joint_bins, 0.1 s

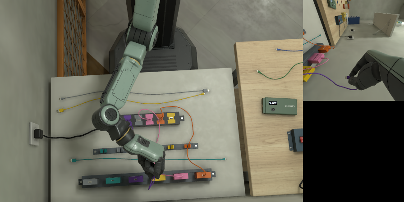R joints 22 16 96 62 -76 -116, 708 -41 1123, 81 8 -59, 7 97 23, 0, tips 19 47 148, 24 65 150, 8 54 76, -13 51 68. Torso joints 816. Base. Camera 686 -52 2269, -20 1 -98, 5 100 0

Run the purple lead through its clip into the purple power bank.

128 128 126 129 129 126 1 128 128 128 128 128 128 128 128 128 128 128 128 128 128 128 128
